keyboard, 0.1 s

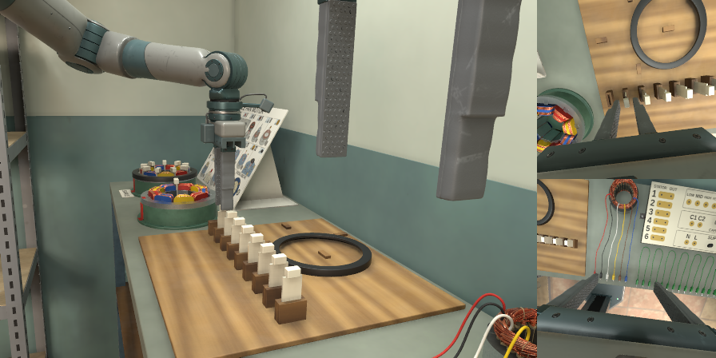R 79 45 293, 0 100 0, 37 0 -93, 128. L -84 237 864, 0 100 0, 36 0 -93, 30. Base. Camera 331, 1 21 98, 100 -3 0

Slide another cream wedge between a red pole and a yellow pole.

L> f1
